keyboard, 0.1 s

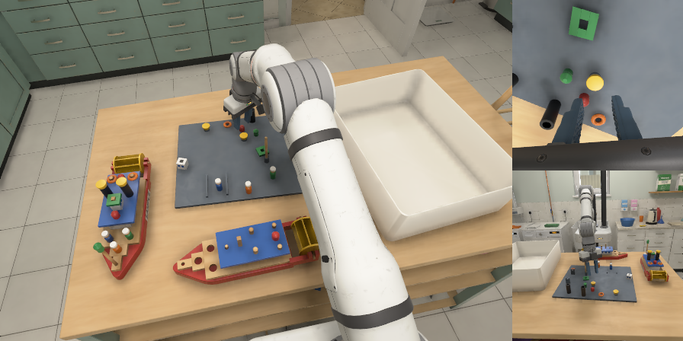R -76 700 731, -12 98 13, -74 0 -67, 33. Base. Camera 796, -4 79 61, 100 5 0

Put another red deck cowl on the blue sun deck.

> a3 f9 w15
